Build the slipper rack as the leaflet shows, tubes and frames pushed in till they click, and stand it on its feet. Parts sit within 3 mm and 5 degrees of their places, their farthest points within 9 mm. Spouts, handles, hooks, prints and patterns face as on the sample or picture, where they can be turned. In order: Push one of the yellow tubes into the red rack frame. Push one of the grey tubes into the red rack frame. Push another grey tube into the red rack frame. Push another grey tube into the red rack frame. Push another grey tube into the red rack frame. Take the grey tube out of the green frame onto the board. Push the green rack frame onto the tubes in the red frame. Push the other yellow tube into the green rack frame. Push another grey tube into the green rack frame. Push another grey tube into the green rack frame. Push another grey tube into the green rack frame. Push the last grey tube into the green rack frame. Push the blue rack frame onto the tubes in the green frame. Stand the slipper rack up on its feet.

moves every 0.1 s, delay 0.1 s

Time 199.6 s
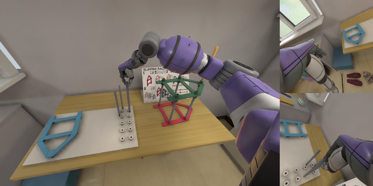C538 R485565355497600502419496559001t515534624i516557625m506544565r490541557e576539320 L373555209500600501556501417096t515512623i521394624m504394625r487393622e409563147 E466538

R546471503500509500500t501507498i501493498m500501499r500502499
R546470502500510500500t501506498i501494498r500501500
R545468501500511500500t501504499i501495498m500500501r500500501
R544467501499511500500t501505499m500499502r500499502
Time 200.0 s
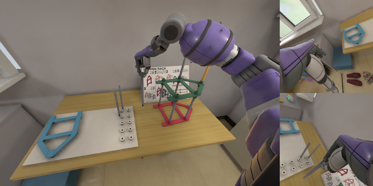C538 R504553356497600503427495568002t515534624i516557626m506545563r490543556e588534313 L373555209500600501556500417096t515512623i521394624m504394625r487393622e409563147 E466538

R543467500499511499500m500499503r500499502
R544467500500511499500t501507498m500500501
R544467499500511499500i501494498
R545468499500511500500t501507498i501493498r500500499
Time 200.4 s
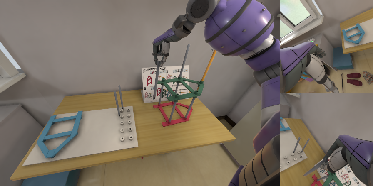C538 R523539357497600504439496579002t515533624i516558625m506544566r490542558e596530306 L373555209500600501556500417096t515512623i521394624m504394625r487393622e409563147 E466538

R546472500500511500500t501507498m500500499
R548475500500511499500t501508498i501492498m500500498r500501498
R550477500500510499500i501491497
R551480501500509500500t501509498
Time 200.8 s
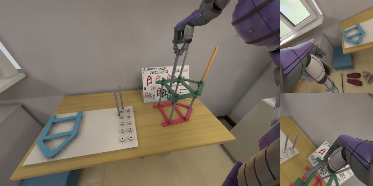C538 R545526356498600504454496589002t515534624i516558626m507545564r490543557e603527298 L373555209500600501556500417096t515512623i521394624m504394625r487393622e409563147 E466538

R553486501500508500500t501510497i501490497
R553490502500508499500t501507498i501494498
R551494502500506499500t501505498i501496498e510502486
R546497502500504499500t501506498i501494498m500500501r500500501
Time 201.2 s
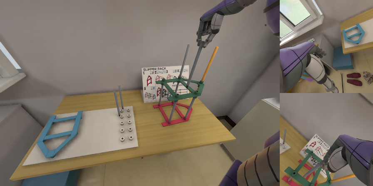C538 R564520357498600504464496593002t515534624i516557626m507545564r490543556e607527293 L373555209500600501556500417096t515512623i521394624m504394625r487393622e409563147 E466538

R536503501500503500500t501508498i501493498
R523508501t501509498i501491498m500501500
R511511500t500507498i501492497m500500499r500500499
R503511500t500504499i501495498m499500500r500499500
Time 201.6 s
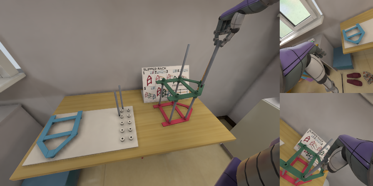C538 R580522357498600504468496595002t516534624i516558626m507545564r490543557e611527286 L373555209500600501556501417096t515512623i521394624m504394625r487393622e409563147 E466538

R499511500m500499502r500499501
R499510500r500499502
R500506500m500500502
hold
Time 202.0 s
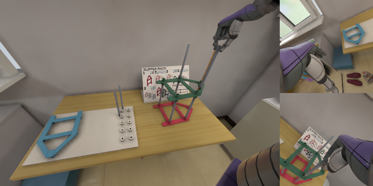C538 R580525357499600504468496595002t515533624i516558625m506544565r490542558e612528283 L373555209500600501556500417096t515512623i521394624m504394625r487393622e409563147 E466538

hold
hold
R499500500
R499501501
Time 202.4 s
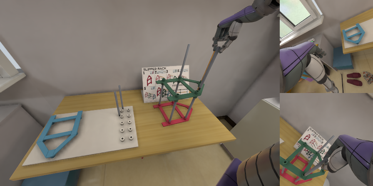C538 R580526357499600504468496595003t515533624i516558625m506544566r490542558e613528282 L373555209500600501556500417096t515512623i521394624m504394625r487393622e409563147 E466538

R499503502
R499504502
R499503502
R499503501
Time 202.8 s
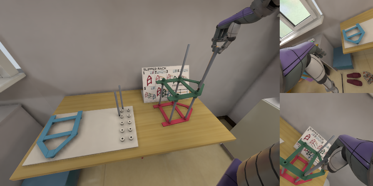C538 R580527358499600504468496595003t515533624i516558625m506544566r490542558e613528282 L373555209500600501556500417096t515512623i521394624m504394625r487393622e409563147 E466538

R499504501
R500504500
R500504500
R500505500
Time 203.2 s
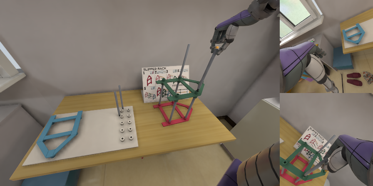C538 R580529358499600504468496595003t515533624i516558625m506544566r490542558e613528281 L373555209500600501556500417096t515512623i521394624m504394625r487393622e409563147 E466538

R500506500
R500506501
R500505503
R499505503
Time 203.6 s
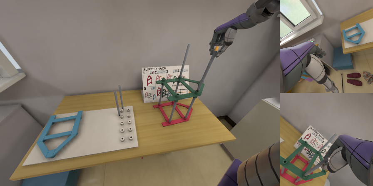C538 R579531358499600504468496595003t515533624i516558625m506544566r490542558e614528280 L373555209500600501556500417096t515512623i521394624m504394625r487393622e409563147 E466538

R499504503
R500502501
hold
hold
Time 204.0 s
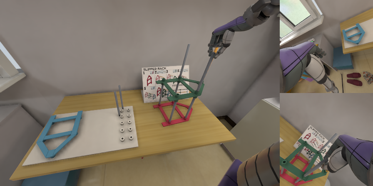C538 R579532359499600504468496595003t515534624i516558625m506544566r490542558e614528280 L373555209500600501556500417096t515512623i521394624m504394625r487393622e409563147 E466538

hold
R500500500t501508498i501493498r500500501
R500502500t501510497i501491497m500500499r500500499
R500503500m500500498r500501498
R500504500t501510497i502490497m500500497
R500506500t501512496i502487496
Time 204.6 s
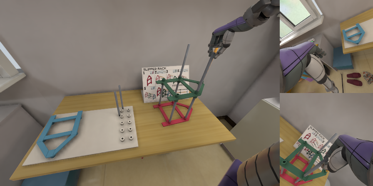C538 R579533359498600504468495595001t516535624i516558625m506545565r490542557e614528279 L373555209500600501556500417096t515512623i521394624m504394625r487393622e409563147 E466538

R500507499t501514495i503485495
R500506499t501517494i502483493r500500499
R500505500t501518493i503481492
Rt502520492i504479491
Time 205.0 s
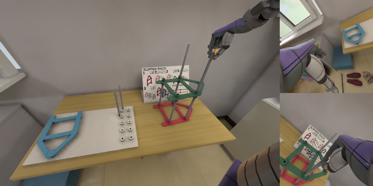C538 R579534359498600505468495595000t515535624i516557625m506544563r490543556e615528278 L373555209500600501556500417096t515512623i521394624m504394625r487393622e409563147 E466538

R500504501t503521492i504479491
hold
Rt502514496i503486495
R500502500t500503499i500497499
R500499500t500499500i500501500
R499493500t500499500i499501500e497502508
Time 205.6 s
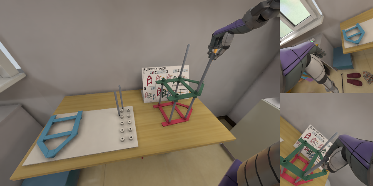C538 R579534359498600504468495595001t515535624i516558625m506544563r490543556e614528279 L373555209500600501556500417096t515512623i521394624m504394625r487393622e409563147 E466538

R498485501t500498500i500502500
R492476502t500498500i499502500
R483476504t500496500i499506500m500500502r500499502
R466488507500498499500t500496500m500499505r500499505
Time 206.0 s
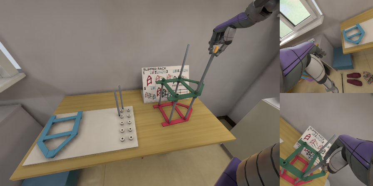C538 R577527360498600504468495595006t515532624i515560626m506544563r490543556e611528286 L373555209500600501556501417096t515512623i521394624m504394625r487393622e409563147 E466538

R453504510500496499500t500497500m500499504r500497506
R447516511500494500500m500499507r500498506
R447522511500493500500m500500505r500499505
R450524510500492500500m500500505
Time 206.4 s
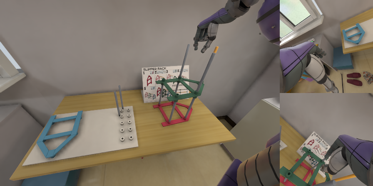C538 R558529363499600504462496592011t515528624i515565626m506543570r490540563e605528295 L373555209500600501556500417096t515512623i521394624m504394625r487393622e409563147 E466538

R450524510500490500500
R450524511500490501500m500500502r500500501
R450524511500490501500
R450524510500489500500
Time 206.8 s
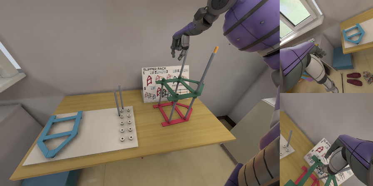C538 R537539368498600504450496586011t515528624i515565626m507543573r490540565e598530304 L373555209500600501556500417096t515512623i521394624m504394625r487393622e409563147 E466538

R449525510500489500500
R450524511500489500500e473506523
R450524511500489500500e471506522
R450523511501489500500e469508521
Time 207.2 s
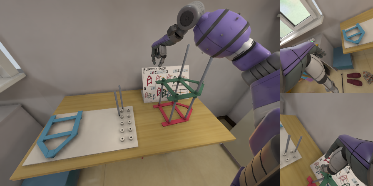C538 R516550372499600503436497577011t515528624i515565626m507543574r490540566e586532314 L373555209500600501556500417096t515512623i521394624m504394625r487393622e409563147 E466538

R449525510500490500500e467510520
R450524510500491501500
R449525511501491501500
R450524511501491500500
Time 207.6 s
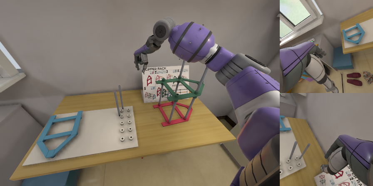C538 R495560376498600502426497567011t515528624i515565626m507543574r490540566e571537322 L373555209500600501556500417096t515512623i521394624m504394625r487393622e409563147 E466538

R451526510500492500500
R453527510500494500500
R457530509501496500500
R466532507
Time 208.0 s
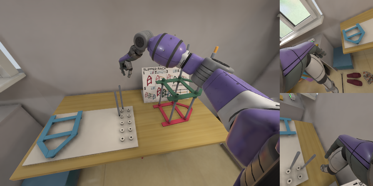C538 R477569380498600502420497560011t515528624i515565626m507543574r490540566e558540326 L373555209500600501556500417096t515512623i521394624m504394625r487393622e409563147 E466538

R476532505
R488525503
R497517501
R500508500e502500499
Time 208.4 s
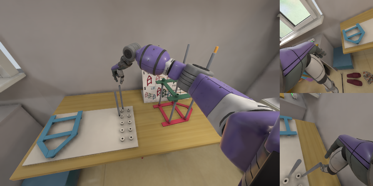C538 R466582382498600502419497558011t515528624i515565626m507543574r490540566e548545327 L373555209500600501556500417096t515512623i521394624m504394625r487393622e409563147 E466538

hold
hold
hold
R501503500499500501500
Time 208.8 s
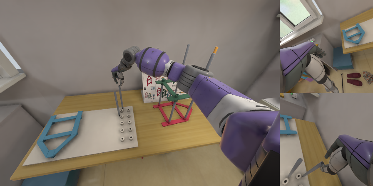C538 R466584383498600503419497558011t515528624i515565626m507543574r490540566e548546327 L373556209500600501556500417096t515512623i521394624m504394625r487393622e409564147 E466538

R502507501
R501513501500500501500
R500516500
R500514499
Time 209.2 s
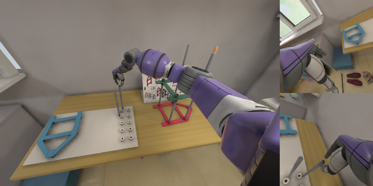C538 R466588383497600502419496558011t515528624i515565626m507543574r490540566e548548326 L373556209500600501556500417096t515512623i521394624m504394625r487393622e409564147 E466538

R500511500
hold
R500502500
hold
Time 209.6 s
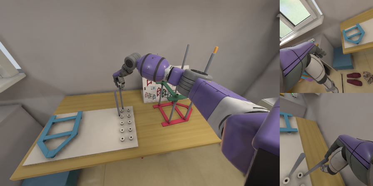C538 R466592383497600502419496558011t515528624i515565626m507543574r490540566e549549326 L373556209500600501556500417096t515512623i521394624m504394625r487393622e409564147 E466538

hold
Rt501504501i501494500
hold
Rt500504500i500494500
Rt500506500i501494500
Rt500506500i501494500
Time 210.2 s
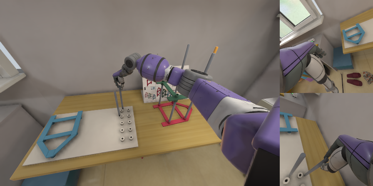C538 R466592383497600502419496558004t515532625i516559626m507543574r490540566e549549326 L373556209500600501556500417096t515512623i521394624m504394625r487393622e409564147 E466538

Rt500501499i500497499
Rt501505498i501494498
Rt501510496i502490496m500500497r500500497
Rt501513496i502488496
